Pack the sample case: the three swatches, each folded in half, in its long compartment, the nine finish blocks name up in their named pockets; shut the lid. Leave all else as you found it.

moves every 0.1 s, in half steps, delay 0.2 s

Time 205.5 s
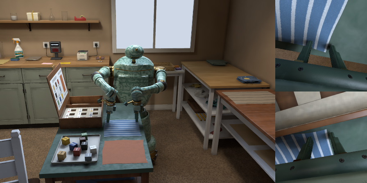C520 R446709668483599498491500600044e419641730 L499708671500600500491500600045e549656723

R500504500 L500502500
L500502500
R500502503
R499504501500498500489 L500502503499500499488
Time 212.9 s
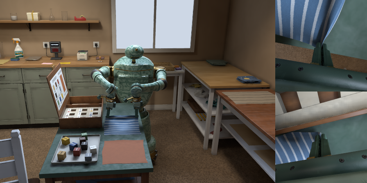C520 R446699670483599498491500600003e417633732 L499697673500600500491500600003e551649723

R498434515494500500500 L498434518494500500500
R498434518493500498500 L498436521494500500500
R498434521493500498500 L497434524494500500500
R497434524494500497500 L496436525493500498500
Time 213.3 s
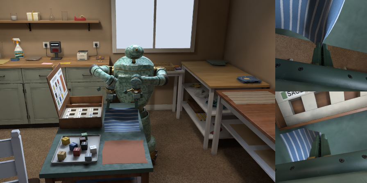C520 R446684672483598495491503600003e413624736 L498683677501600497491503600003e554641724

R496436525494500497500 L496438525493500498500
R496436525493500498500 L496436525494500500500
R496436525493500498500 L496434528494500500500
R497436527493500498500 L496436528492500500500
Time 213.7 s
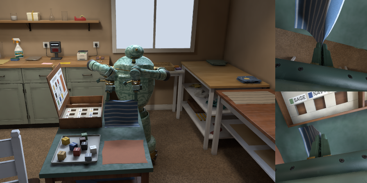C520 R445670677485598490491508599003e408616741 L498669682501600491491509599003e556631725

R496438528493500498500 L496438528492500500500
R496440528492500497500 L496440528492500500500
R496440531492498497500 L494440529492500500500
R494440532493498498500 L493438531492500500500
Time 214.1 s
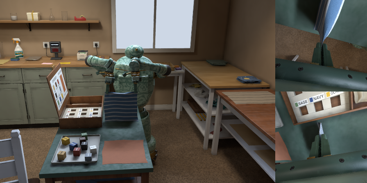C520 R444657683487598484491515598003e403609747 L497656688501599485491515598003e557621729

R494440532493500498500 L493440531492500500500
R496446531492500497500 L494446529493500498500
R496452528493500498500 L494452527493500498500
R496464522496500498500 L496462522494500500500
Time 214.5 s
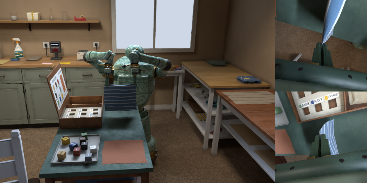C520 R443644689489597478490521597003e399603754 L495643694502598478491522597003e557612733

R498474515496500498500 L496474517497500500500
R500486508 L500486508
R498494504
hold
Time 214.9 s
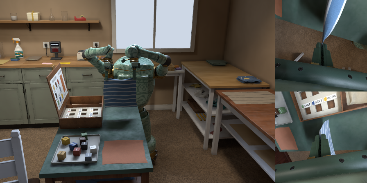C520 R442637693490596474491525596003e397600758 L494636698503597475491525596003e557607736

hold
hold
L499498501
hold
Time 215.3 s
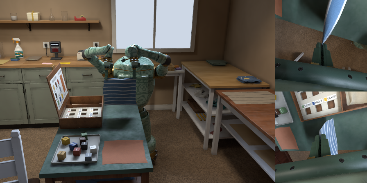C520 R442636694490596474491525596003e397600758 L494635698503597475491525596003e557607736

R500502500
hold
hold
hold
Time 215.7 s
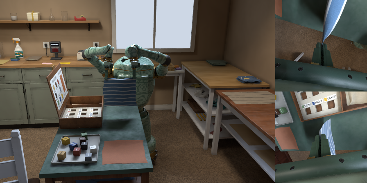C520 R442637693490596474491525596003e397600758 L494635698503597475491525596003e557607736

hold
B500500493
B500500478
B500500462
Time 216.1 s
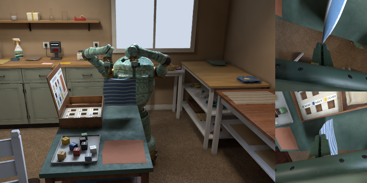C520 R442637693490596474491525596003e396600759 L494635698503597475491525596003e556607736

R497498503 L497498503499500499500 B500500449
B500500440
B500500434
B500500434
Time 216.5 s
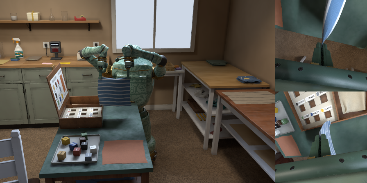C520 R423637701487596476503525597003e386600774 L476635699500597475503525597003e540607728

B500500438
B500499448
B500499460
B500500476
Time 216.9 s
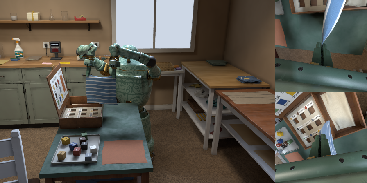C520 R398637717483596478522525594003e375600795 L450635705495597475522525594003e519607721

hold
hold
hold
hold
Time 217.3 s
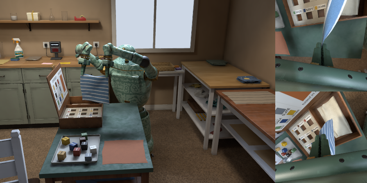C520 R391637723481596479527525593003e374600800 L442635708494597475527525593003e514607720

hold
hold
hold
hold
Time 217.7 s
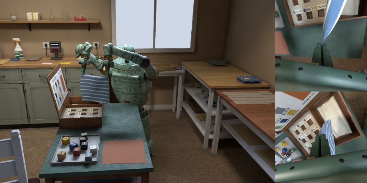C520 R391637723481596480527525593003e374600800 L442635708493597476527525593003e514607720

hold
hold
hold
hold
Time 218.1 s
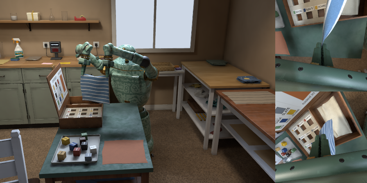C520 R391637723481596479527525593003e374600800 L442635708493597476527525593003e514607720

hold
hold
hold
hold
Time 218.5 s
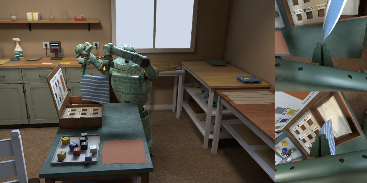C520 R391637723481596479527525593003e374600800 L442635708493597476527525593003e514607720

hold
R483498499500496500500 L487498506500496500500
R465496497500490500500 L471498513500490500500
R446496494500484500500 L455496519500486500500
R438496494499482501500 L446496524499482501500
R439498496497480500500 L448496529499482501500
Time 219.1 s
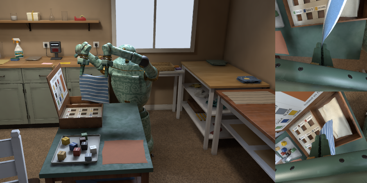C520 R386636722482596479522525594003e372602801 L438635710495597476523525594003e508606724

R444498494499478501500 L452496530499482501500
R452496495499480501500 L459498529499480501500
R461496495499480501500 L464498532499480501500
R472498499499480501500 L471498534499482501500
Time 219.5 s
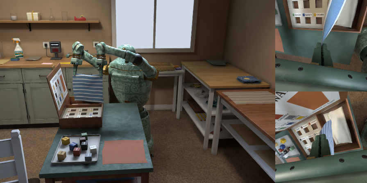C520 R373636721486596476507525596003e368604803 L427635716498597475509526596003e495604733

R482498500500482500500 L477498534499482501500
R491502505500486500500 L485500538500484500500
R496506514501492501500 L492502539501488501500e487500512
R497514530 L495510542501494501500e494506500
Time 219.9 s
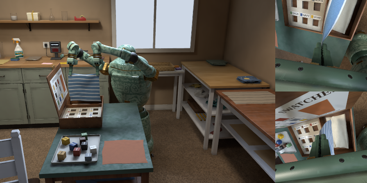C520 R368636720490596474494526596003e367606804 L421635723502597474495526596003e489603740

R498522542503500500500 L496520544503498500500
R496528549504500499500 L496528547506500500500
R497528551 L496530547
R498528545503500500500 L496530544503500500500
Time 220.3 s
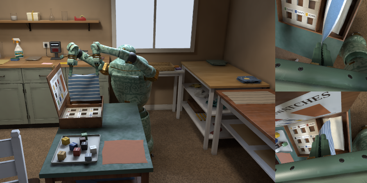C520 R367640727490596475491524597003e362609812 L419638732502597476491525597003e488603740

R498528542504500502500 L496530544503500500500
R497530538 L497530541503500500500
R497530538503500500500e477532526 L498532540503500500500
R497530532 L498532534
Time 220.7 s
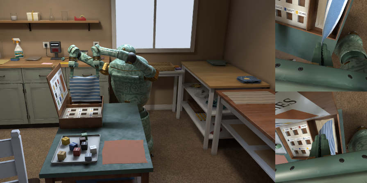C520 R366647737490597477491522597003e357613820 L418645741502597477491523597003e487604740

R497528524 L499530525
R499522514 L499524517
R502518509 L501518510501500501500
R503510506 L501510507
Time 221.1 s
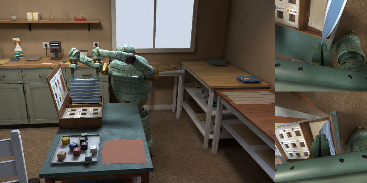C520 R365653743490597477491522597003e354618824 L418652748502598478491522597003e486606740

hold
L501498501
hold
hold
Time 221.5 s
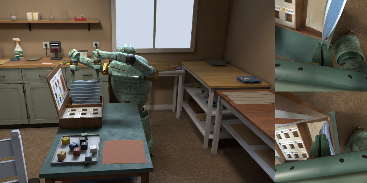C520 R365655744490597478491521597003e353619825 L418654749502598479491521597003e486606739

hold
R499498501
hold
hold
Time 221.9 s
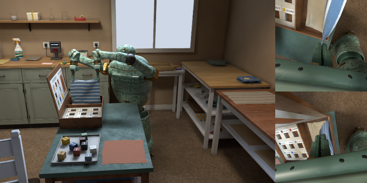C520 R365655744490597478491521597003e353619825 L418654749502598479491521597003e486606739

hold
hold
hold
hold
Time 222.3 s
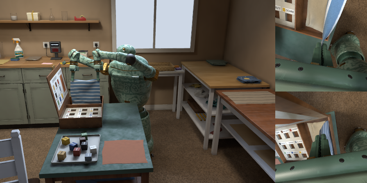C520 R365655744490597478491521597003e353619825 L418654749502598479491521597003e486606739

hold
R503504494 L502504493
R505508485503500500500 L502510485501500499500
R505514476 L503516476
R504520472503500500500 L504520472503500500500
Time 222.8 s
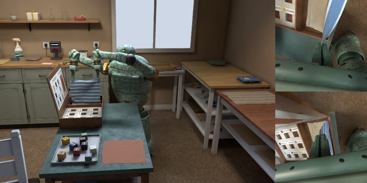C520 R365656742490597479491521597003e354619823 L418655747502598479491521597003e486607738

R503520470506500500500 L504520472506500500500
R503520470506500500500 L504520469507500502500
R504520469506500500500 L504520469507500502500
R504520472507500502500 L504522472508500500500
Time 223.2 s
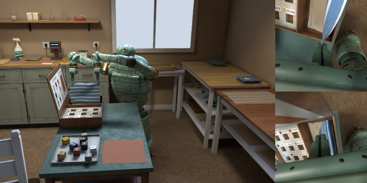C520 R366661736490598482491517598003e355619816 L419660741502599483491517598003e488611733

R504522472507500502500 L504522475507500499500
R503524473506500500500 L504524472506500500500
R503524473506500500500 L503526473506500500500
R504524475507500502500 L504526475507500502500
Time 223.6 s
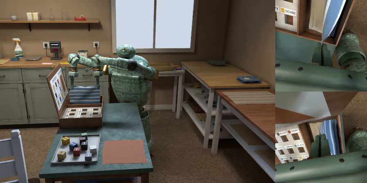C520 R367666729489599488491511599003e358619807 L419665734502599489491512599003e489617728

R504526475507500502500 L504524475507500502500
R504526475504500502500 L504526475506500500500
R503526476504500502500 L503526476504500502500
R501524475506500500500 L503526476504500502500
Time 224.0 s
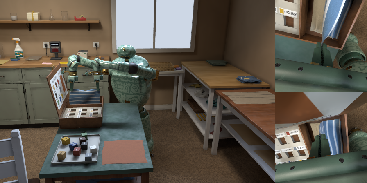C520 R367672724489599493491506599003e360620799 L420671728501600494491506599003e491622724

R504526475506500500500 L504526475506500500500
R504526475504500502500 L504526475506500500500
R503526476504500502500 L503526476506500500500
R503526476 L504526478504500502500
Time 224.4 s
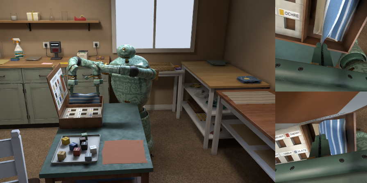C520 R368678718488599497491502600003e364623792 L420677723501600498491502600003e492628721

R504526475503500500500 L504526475
R504526475 L504526475
R502524479 L504526478
R502522482 L502524482
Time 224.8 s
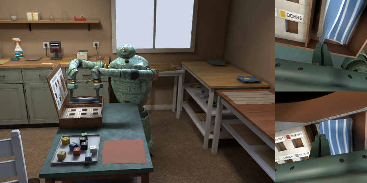C520 R368684712488599500491499600003e367626785 L421683717500600500491500600003e493633718

R502516485 L502516487
R502512490 L502510490
L502504496
hold
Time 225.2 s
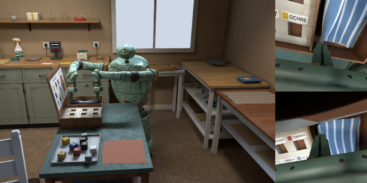C520 R369688709488599500491499600003e369629782 L421687714500600500491500600003e494636717

L501500501
hold
hold
L501498501501500499500
